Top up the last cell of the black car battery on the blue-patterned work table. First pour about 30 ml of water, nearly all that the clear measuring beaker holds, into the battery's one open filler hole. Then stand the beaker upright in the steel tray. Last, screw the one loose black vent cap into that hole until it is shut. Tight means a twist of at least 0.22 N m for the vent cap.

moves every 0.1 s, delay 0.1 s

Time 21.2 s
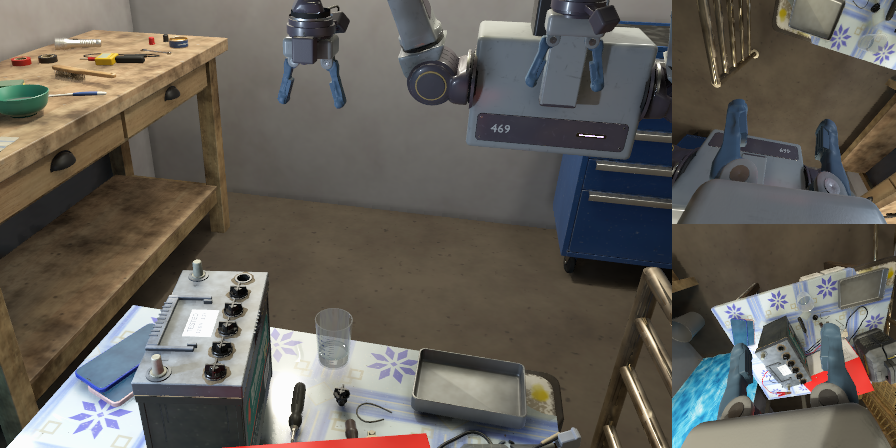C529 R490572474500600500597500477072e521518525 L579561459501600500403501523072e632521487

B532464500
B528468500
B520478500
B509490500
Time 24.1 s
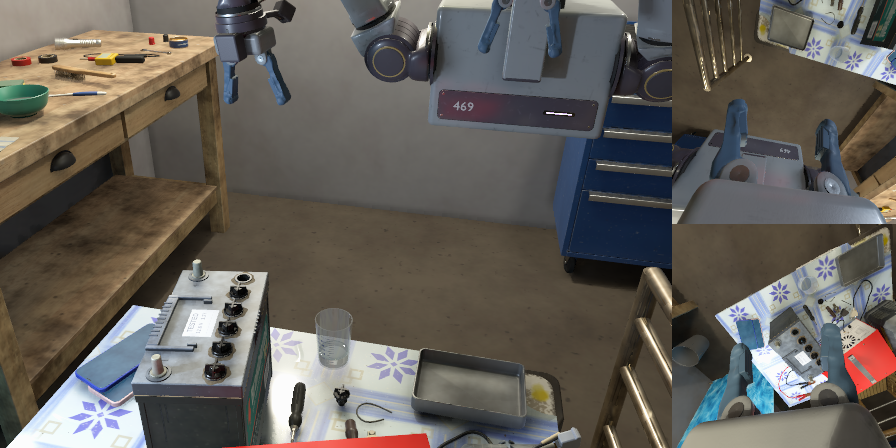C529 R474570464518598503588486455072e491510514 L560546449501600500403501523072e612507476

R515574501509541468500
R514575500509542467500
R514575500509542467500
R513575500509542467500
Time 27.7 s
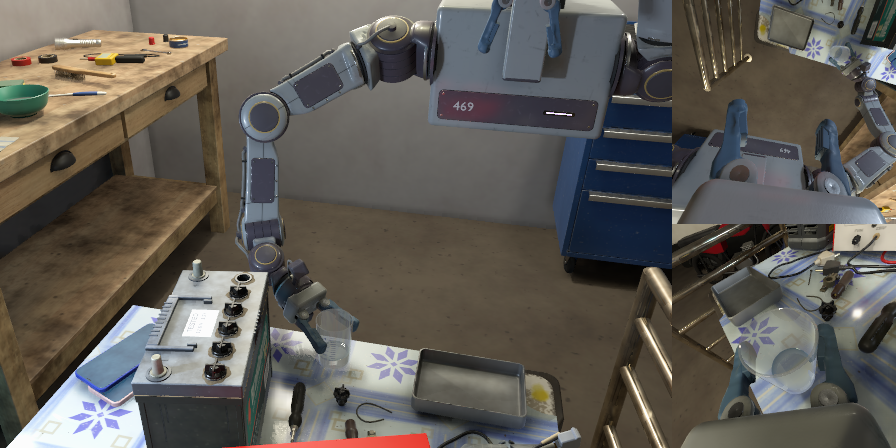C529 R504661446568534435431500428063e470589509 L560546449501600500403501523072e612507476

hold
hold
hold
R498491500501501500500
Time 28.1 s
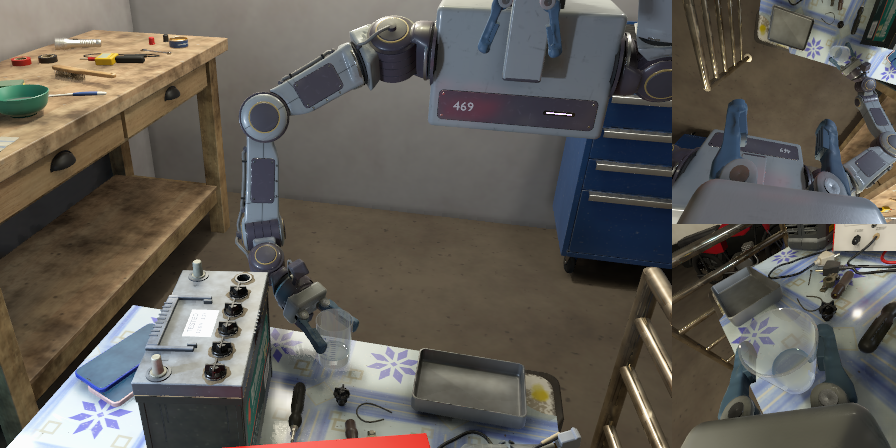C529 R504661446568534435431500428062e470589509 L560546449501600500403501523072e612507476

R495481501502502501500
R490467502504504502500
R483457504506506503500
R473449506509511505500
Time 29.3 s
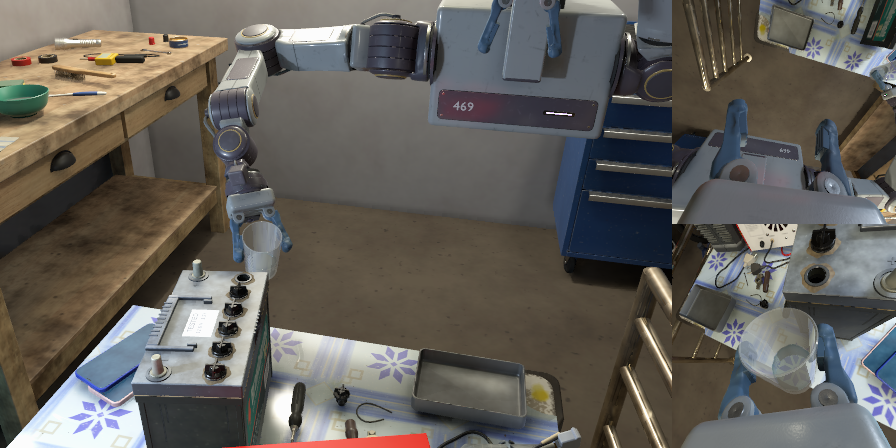C529 R472625454526570433406503467062e465569547 L560547449500600500403501523072e612507476

R476481494524511510500
R487488488524506508500
R495492485523503507500
R500495486519502505500
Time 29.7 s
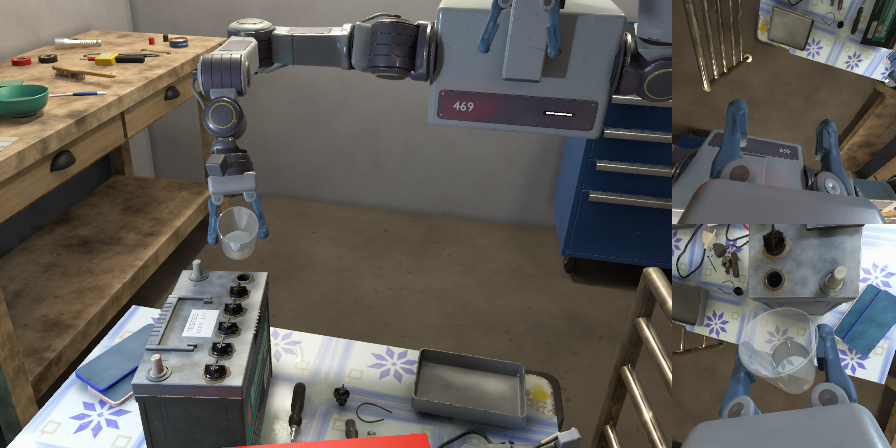C529 R464619453512587452403501478061e462564537 L560546449501600499403501523072e612507476

R502497488514501504500
R502498493509501503500
hold
hold
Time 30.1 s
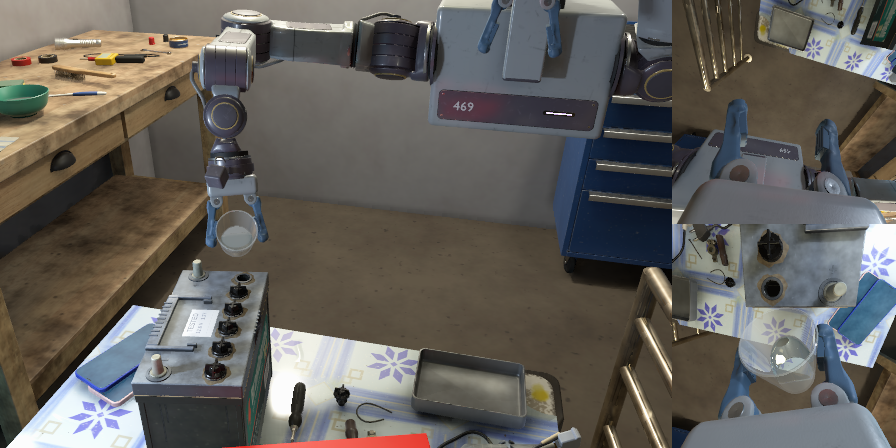C529 R464618449507594466402500479061e462558524 L560546449501600499403501523072e612507476

hold
hold
R501503496505500501500
R502505492509500501500
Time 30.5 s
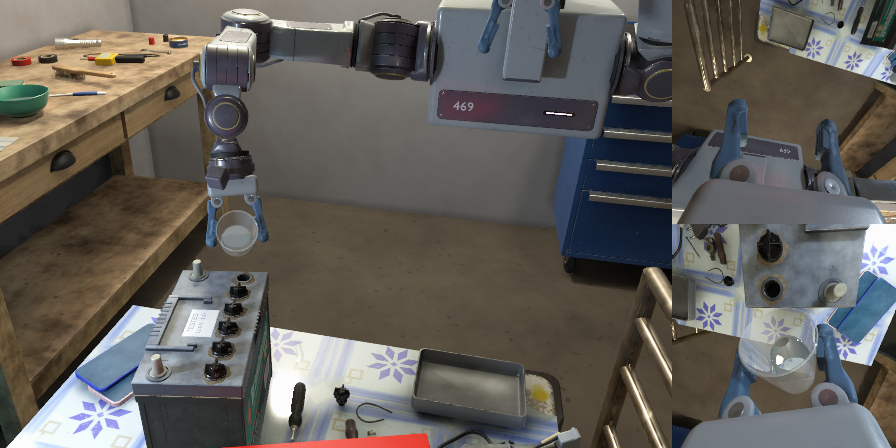C529 R464618449507594467402500479061e462557522 L560546449501600500403501523072e612507476

R504507489513500502500
R504506489514500503500
R503504491513500503500e512485462
R502502495511500503500e511486471
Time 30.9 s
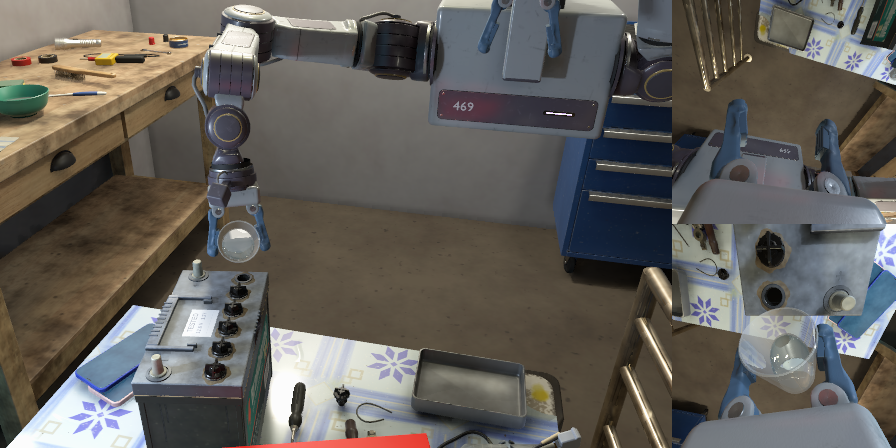C529 R465620446505598480402501479061e464554512 L560546449501600499403501523072e612507476

R501500497510500502500e511487475
R500499499509500502500
R500499499508500502500
R500499499506500502500e509490485
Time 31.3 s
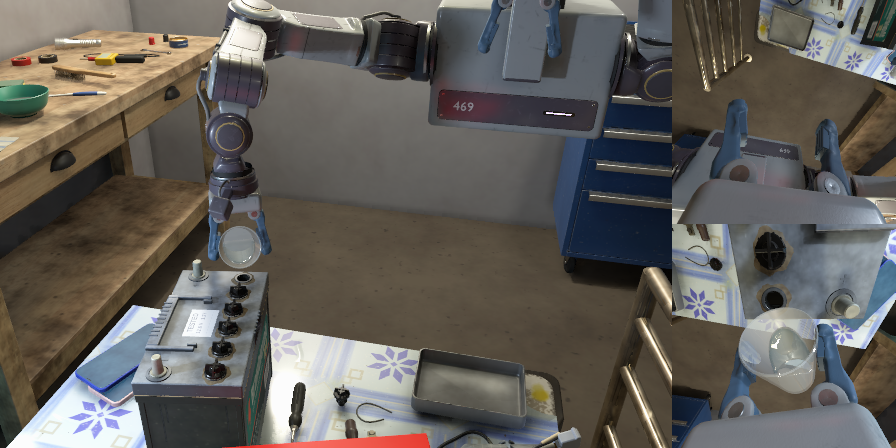C529 R466621445503600491402501479061e467550503 L560546449501600500403501523072e612507476

R500499500505500502500
R500499500505500501500
R500499500505500501500
R500499500505500501500e508492489
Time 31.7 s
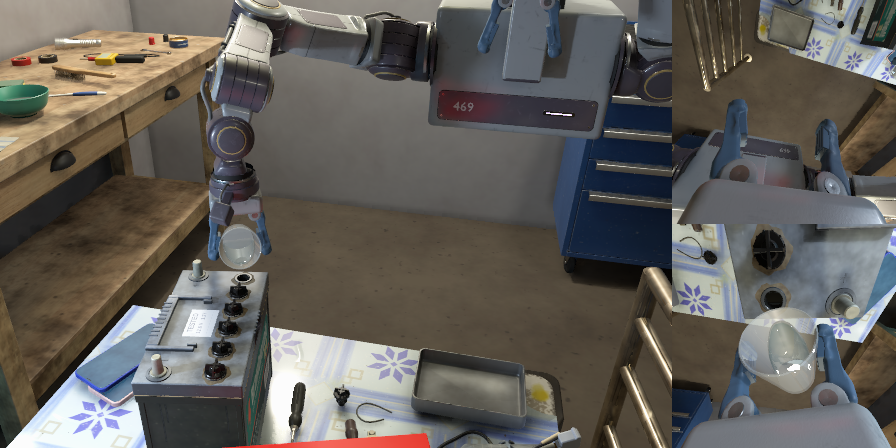C529 R466620445501600497402500479061e470547499 L560546449501600500403501523072e612507476

R500499500504500501500
R500499500503500501500
R500500500503499501500e507493492
R500500500503500501500e507493492
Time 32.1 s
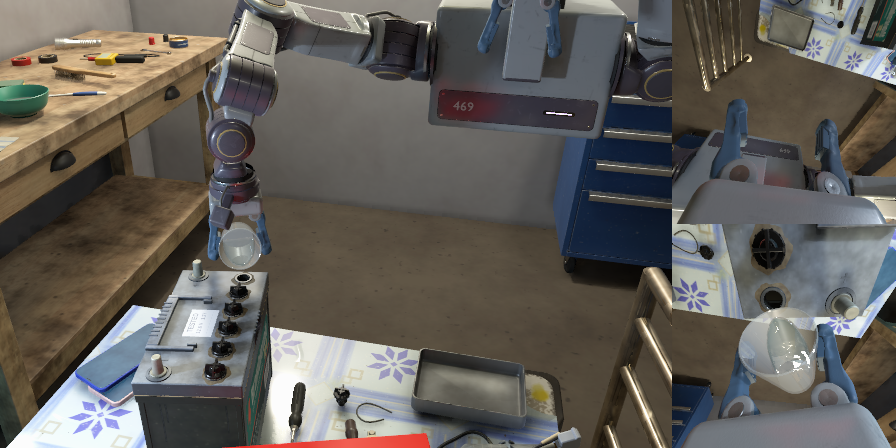C529 R466620445500600502402500479061e472546496 L560546449501600500403501523072e612507476

R500499500503500501500e507493492
R500499500503500501500e507494492
R500499500503500501500e507495492
R500500500503500501500e507495492
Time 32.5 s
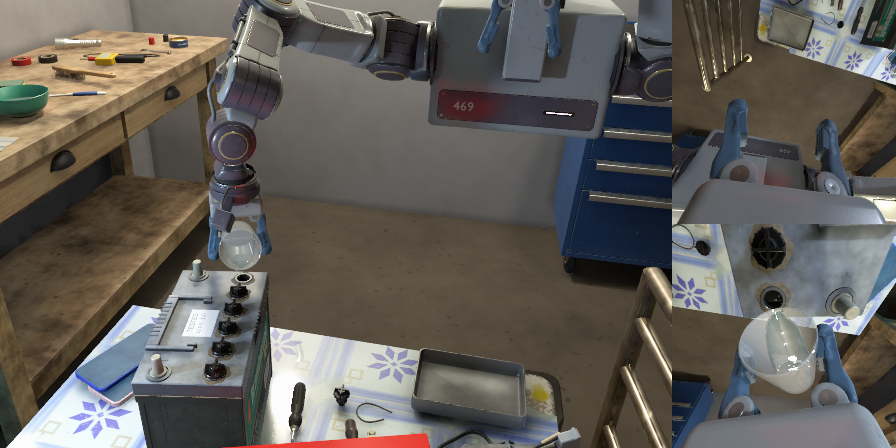C529 R466620445499600505402500479061e474543493 L560546449501600500403501523072e612507476

R500499500503500501500e507495493
R500499499503500500500e508495492
R500499499503500500500
R500499499503500501500
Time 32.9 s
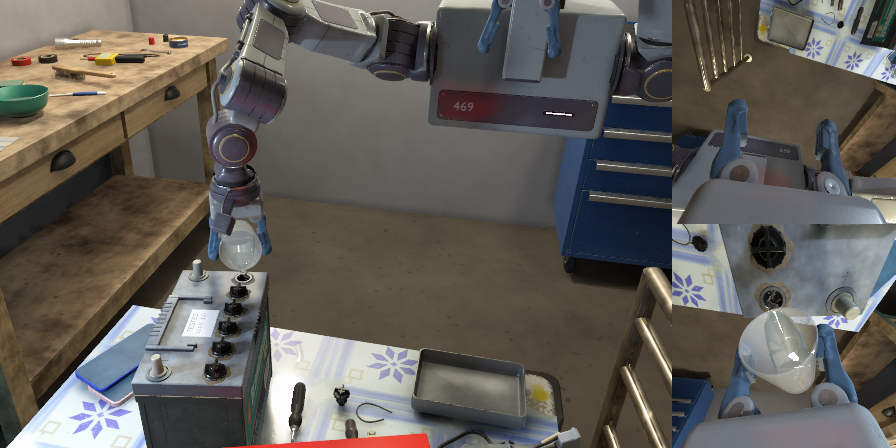C529 R466620445499600508402500479061e476542491 L560546449501600500403501523072e612507476

R500499500503500501500
R500500500503500501500
R500500500503500501500e508497491
R500499500503500501500e508496492
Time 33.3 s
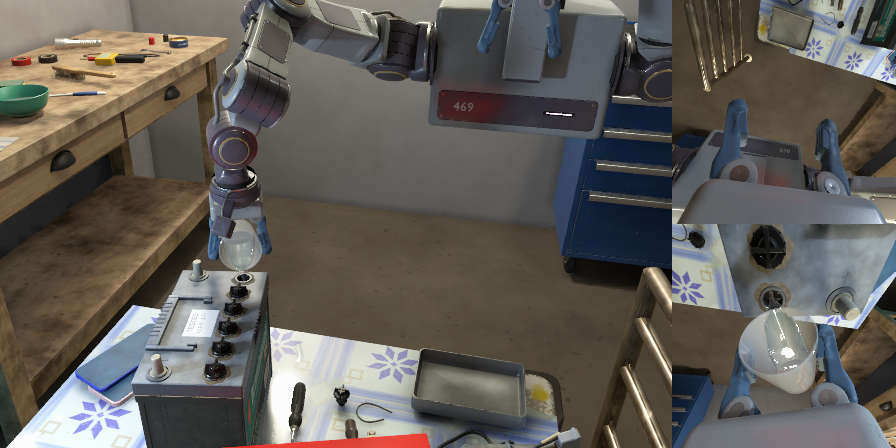C529 R466620445498599512402500479061e478541488 L560546449501600500403501523072e612507476

R500499500503500501500e508496492
R500499500503500501500
R500499500503500500500
R500499499503500500500
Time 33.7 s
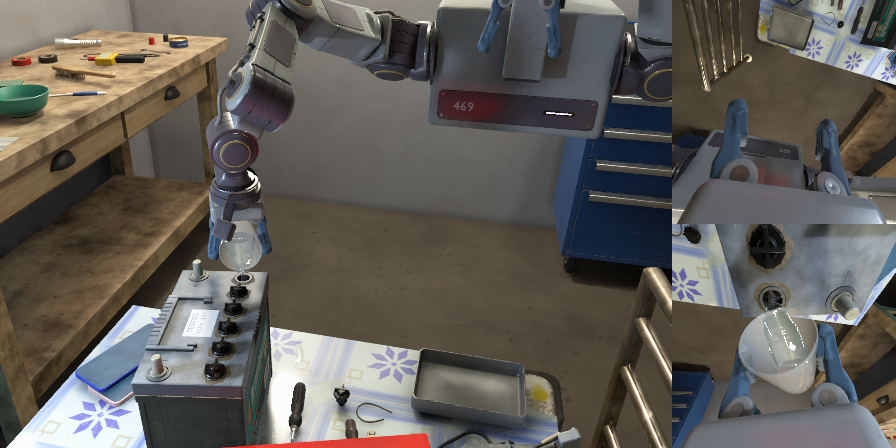C529 R466620444497599515402500479061e481540486 L560546449501600500403501523072e612507476

R500499499503500501500
R500499500503500501500
R500499500504500501500
hold
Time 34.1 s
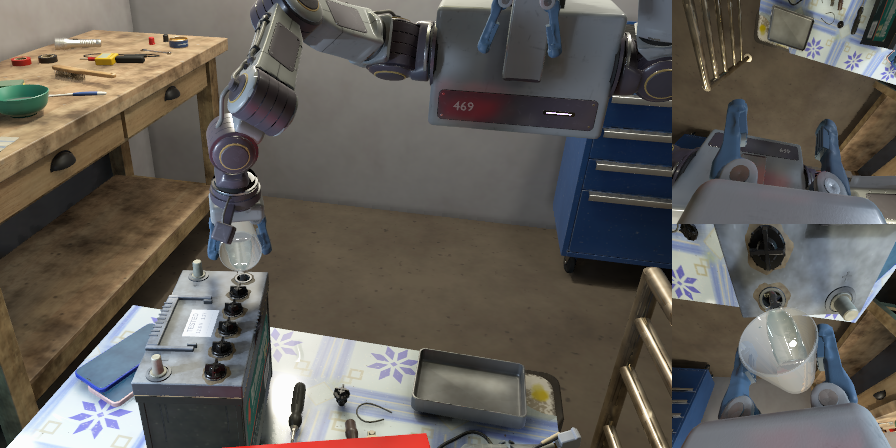C529 R466619444496598518402500479061e483541484 L560546449501600500403501523072e612507476

R500500499504500501500
Re510498492
R500499499503500501500
R500499500503500501500
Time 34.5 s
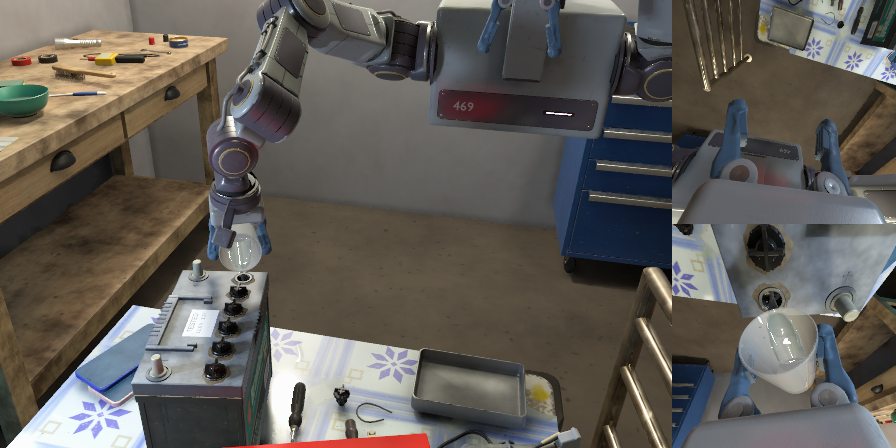C529 R466619444496597522402500479061e486541481 L560546449501600500403501523072e612507476

R500498500503500501500
R500499500504500501500
R500499500504500501500
R500499499504500501500
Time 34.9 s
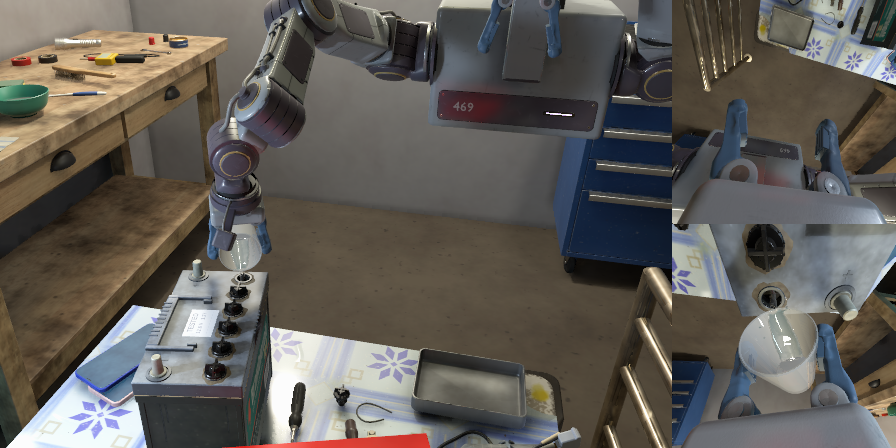C529 R466619444495596526402500479061e488541479 L560546449501600500403501523072e612507476

R500499499505500501500
R500499499505500501500
R501499499505500501500
R501499500505500501500e513503491
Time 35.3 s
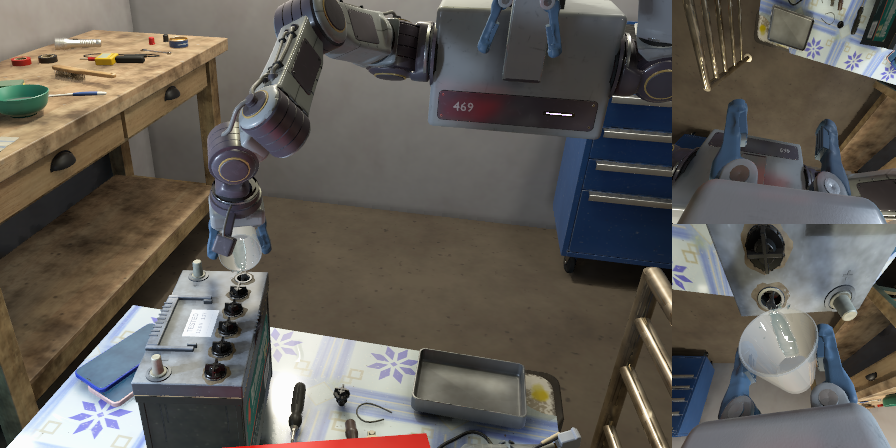C529 R466619444494595531402500479061e492543475 L560546449501600500403501523072e612507476

R500499500505500501500
R500499499506499501500
R500498499506499502500
R500498499507500502500
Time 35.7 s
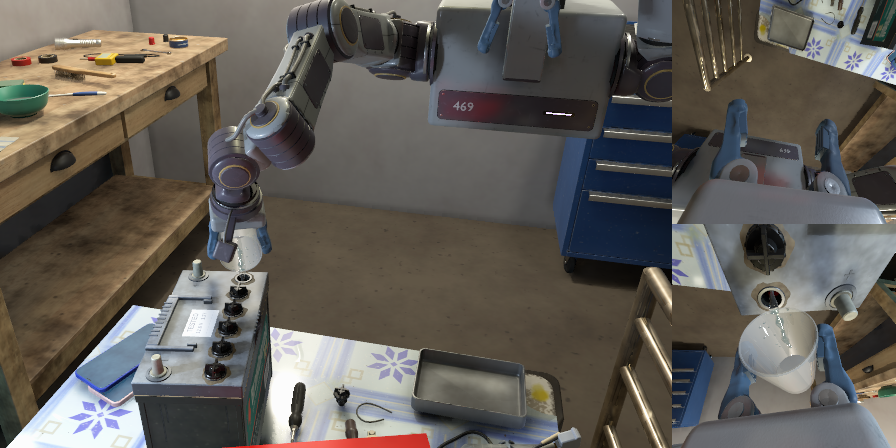C529 R466618444493593537402501479061e496545472 L560546449501600500403501523072e612507476

R500498499507500502500
R501498499506500501500
R501499499504500501500
hold
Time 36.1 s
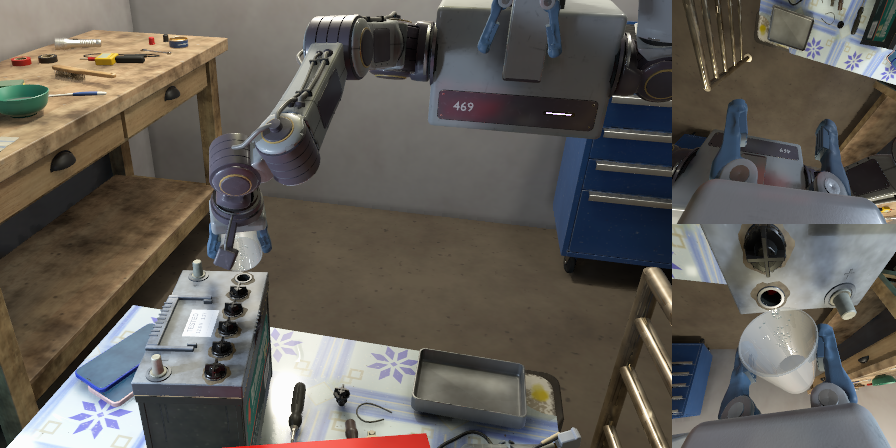C529 R466617443491590543402500479061e502549468 L560546449501600500403501523072e612507476

hold
hold
hold
R499500503495500499500
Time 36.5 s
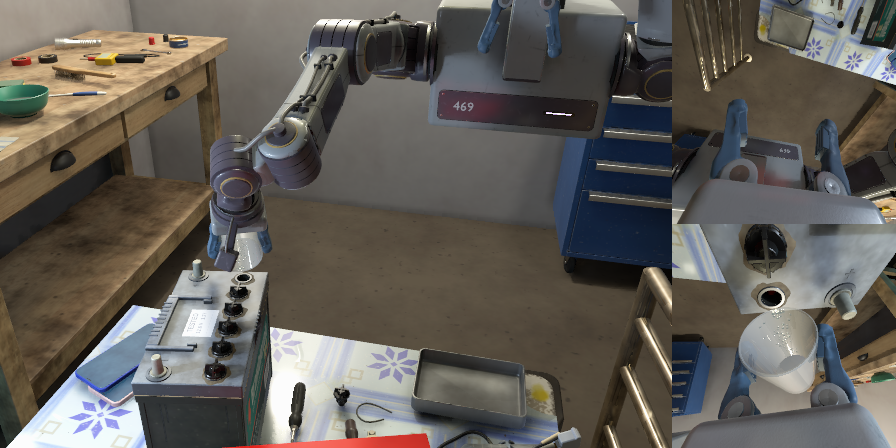C529 R466617443491589544402500479061e503550467 L560546449501600500403501523072e612507476

R498499506489500497500e469470524
R496497511480500495500e445455548
R498495513471499494500
R504495514464498491500
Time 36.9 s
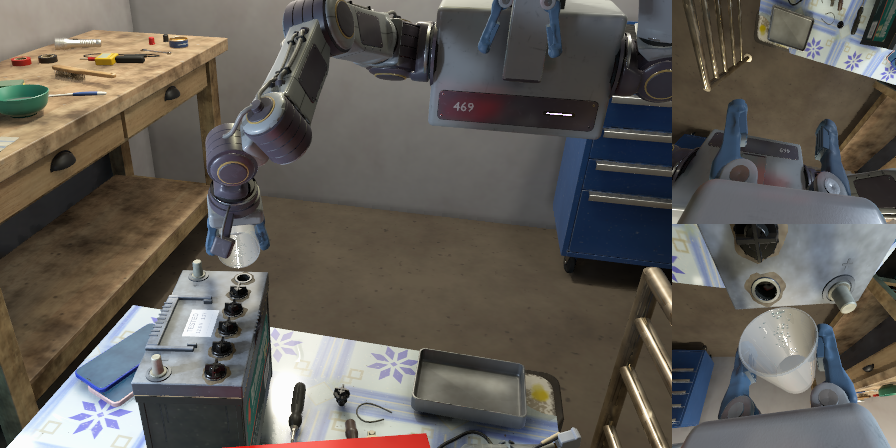C529 R465618446494594533402500479061e495543473 L560546449500600500403501523072e612507476

R512496516459496490500
R521499519457493488500
R531503522457491486500
R545508517459488485500e463588606
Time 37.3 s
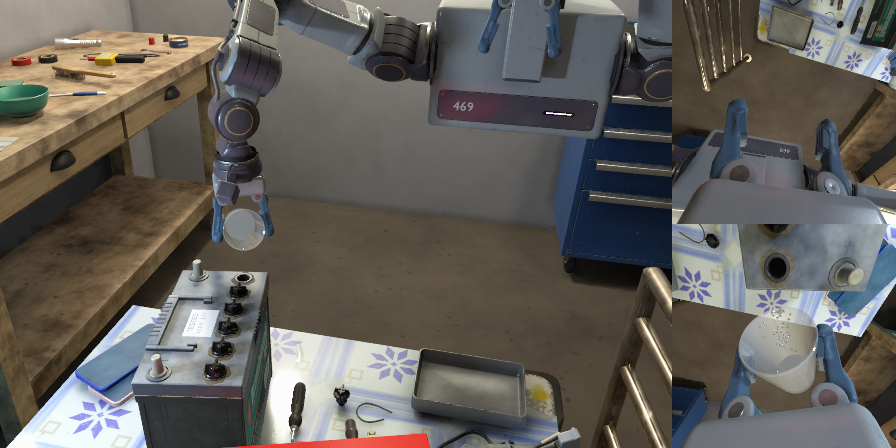C529 R467617453503599489403500474061e471536506 L560546449500600500403500523072e612507476

R558513509461486484500e484611587
R566517496465487486500e498590558
R571519485471488487500
R573521477477490488500
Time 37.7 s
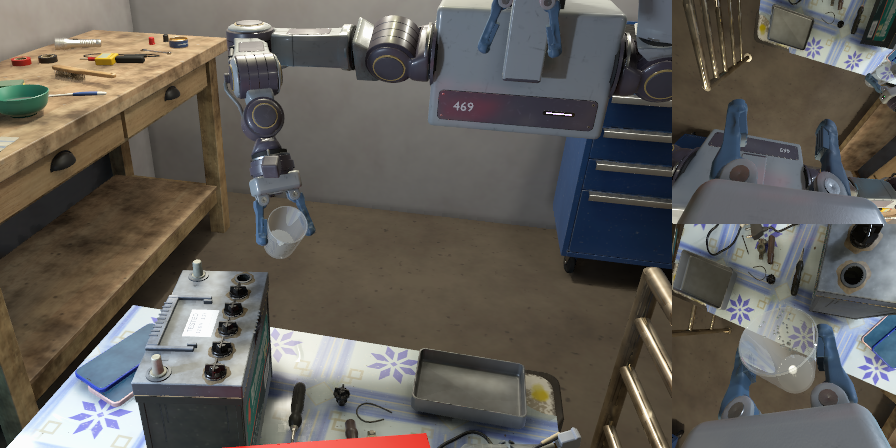C529 R486621455523584451408502460061e462564536 L560547449501600500403501523072e612507475

R573522473481491489500e496463459
R573523472483491489500
R574524472484490489500
R577525472484490488500
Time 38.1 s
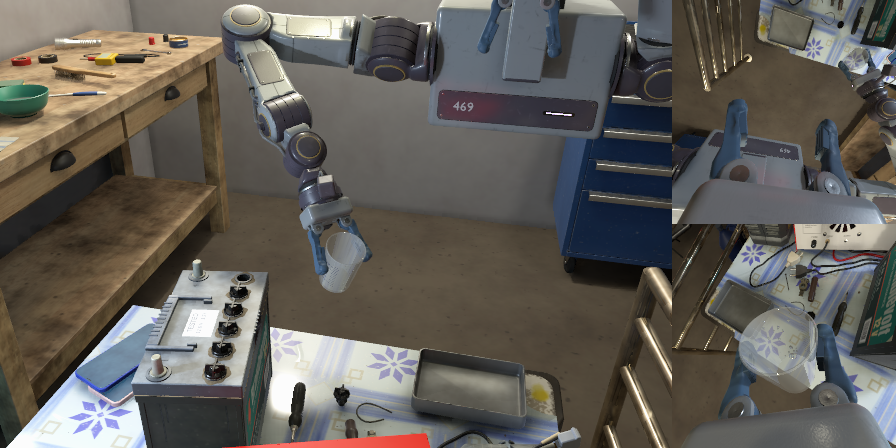C529 R508627445536569437413501451061e462557527 L560546449501600499403501523072e612507475

R578525472484490488500
R579526472484490488500
R578526473484490488500
R575530474485490489500
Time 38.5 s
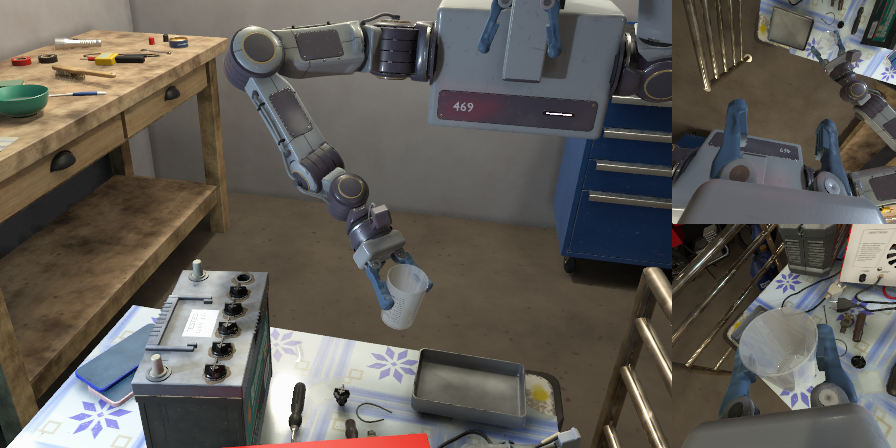C529 R532635434551552431419502442061e468561499 L560546449501600499403501523072e612507475

R569535476486491490500
R552545484490494493500
R533552492494496495500
R517549499497498498500
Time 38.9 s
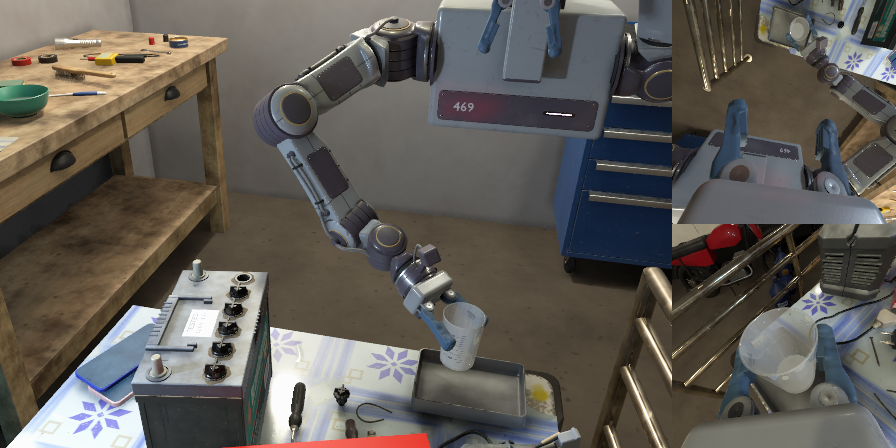C529 R552646426561536430424501435061e481579483 L560546449501600499403501523072e612507475

R508539502
R504529503
R502522503
hold
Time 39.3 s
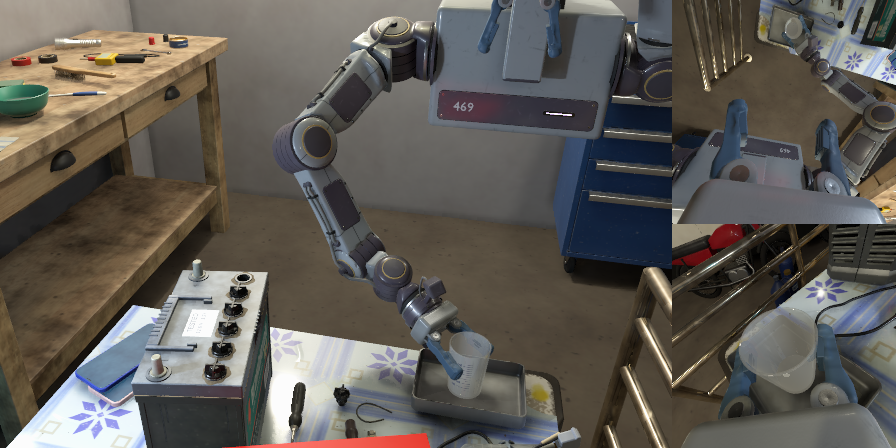C529 R555658426562534429425500434061e489591482 L560546449501600500403501523072e612507475

R501507501
hold
hold
hold
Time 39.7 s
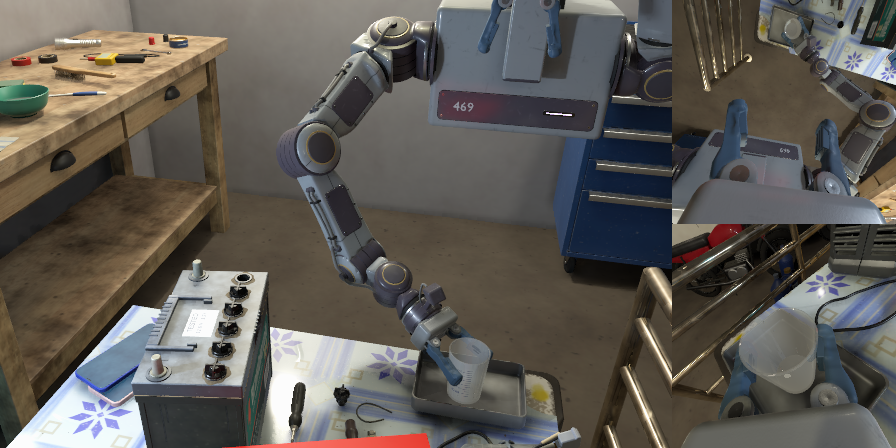C529 R555660426562534430425500434061e490594482 L560546449501600500403501523072e612507475

R500501501500500500511
hold
hold
hold
